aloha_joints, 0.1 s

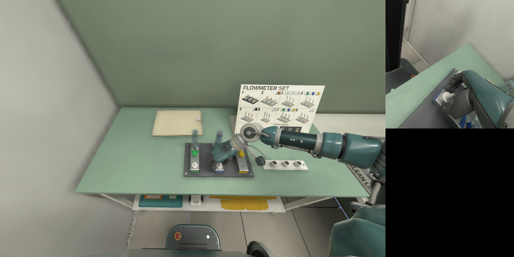R joints 83 60 -109 113 -67 48 111, 383 -118 912, 0 0 -100, -26 97 0, 34, tips 16 22 124, 24 71 125, 6 71 125, -10 41 59, -21 40 54. Torso joints 760. Base. Camera 129 -3 1477, 64 1 -77, 2 -100 0
[1.447, 1.041, -1.908, 1.975, -1.170, 0.839, 1.946, 0.35, 0.016, 0.022, 0.124, 0.024, 0.071, 0.125, 0.006, 0.071, 0.125, -0.010, 0.041, 0.059, -0.021, 0.040, 0.054, 0.760, 0.000, 0.000, 0.000]

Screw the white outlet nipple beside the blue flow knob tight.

[1.430, 0.903, -1.860, 1.838, -1.072, 1.133, 1.549, 0.35, 0.016, 0.022, 0.124, 0.024, 0.071, 0.125, 0.006, 0.071, 0.125, -0.010, 0.040, 0.064, -0.021, 0.038, 0.058, 0.760, 0.000, 0.000, 0.000]
